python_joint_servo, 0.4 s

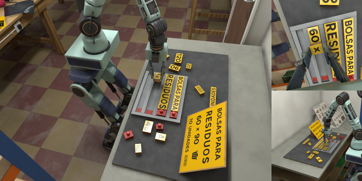R joints -24 23 -41 129 26 37 51, 386 -77 97, 0 1 -100, 100 5 0, 37. Torso joints 364. Base. Camera 558 -835 869, -24 61 -75, 96 28 -8
arm.servo_j([-0.411, 0.402, -0.712, 2.245, 0.456, 0.640, 0.884])
arm.gripper.move(0.037)
torso.move(0.364)
base.move(0.000, 0.000, 0.000)

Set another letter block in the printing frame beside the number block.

arm.servo_j([-0.334, 0.460, -0.672, 2.250, 0.526, 0.581, 0.828])
arm.gripper.move(0.028)
